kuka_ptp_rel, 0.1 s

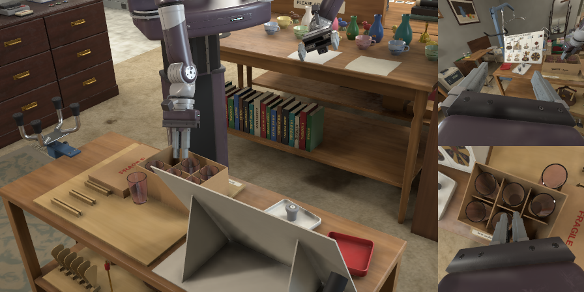R joints 0 24 94 44 64 -15 146, 454 -238 119, 40 -23 -89, -52 -85 -2, 13. L joints 61 56 34 114 -93 -84 134, 349 252 303, 83 -56 -7, -54 -76 -37, 94. Torso joints 882. Base. Camera 1592 -537 796, -82 30 -49, 37 93 -5

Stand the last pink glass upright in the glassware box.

R: PTP_REL {A1 2.87, A2 -1.58, A3 0.36, A4 0.17, A5 -3.46, A6 2.93, A7 -2.72}
L: PTP_REL {A1 -0.07, A2 0.01, A3 -0.02, A4 -0.03, A5 0.06, A6 -0.02, A7 0.05}
